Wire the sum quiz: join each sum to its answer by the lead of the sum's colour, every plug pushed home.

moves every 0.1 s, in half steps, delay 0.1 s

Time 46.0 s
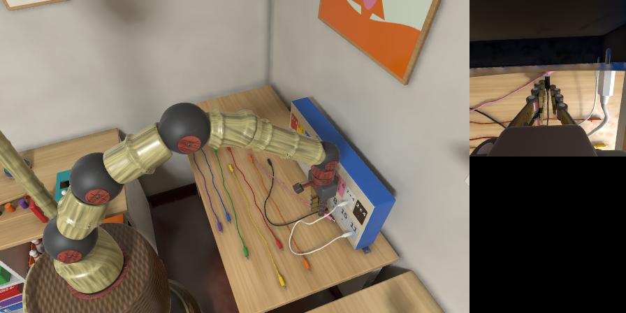C547 R560736401508600503531500405011e466613374

hold
R503494499501498498500
R506494499
R507494500499498497500
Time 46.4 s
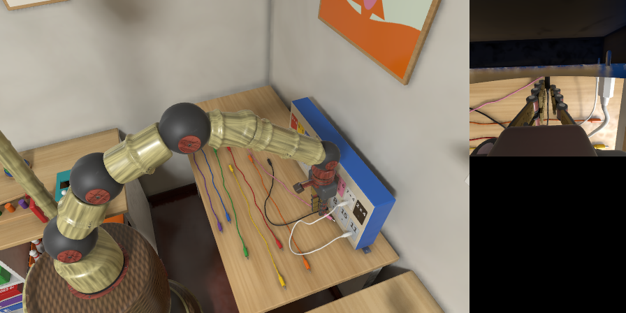C547 R560735402509600503532500405011e466613374

R509496501499498497500
R508496503
R506496502
R508496503501500498500
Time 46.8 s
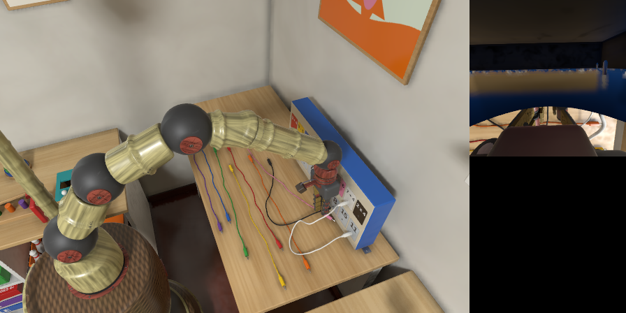C547 R563735402510599503533500406011e467614374

R511496505
R508494503
hold
hold
